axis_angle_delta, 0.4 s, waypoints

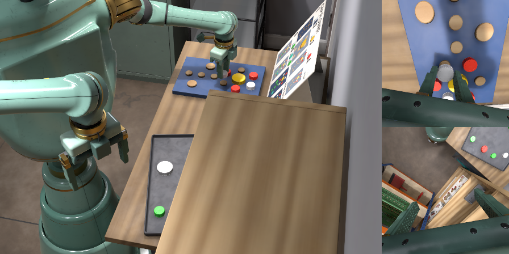R 482 -93 478, 0 0 -100, 0 100 0, 110. L 10 637 74, 0 -1 -100, -35 94 -1, 32. Base. Camera 1225 -389 1348, -58 42 -70, 61 79 -3

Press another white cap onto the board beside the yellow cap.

right position: 0.0 0.0 0.0
left position: 0.3 0.0 -1.2; rotation: -0.67 0.63 0.40 0.2; gripper: 2.2
base: 0.0 0.0 0.0
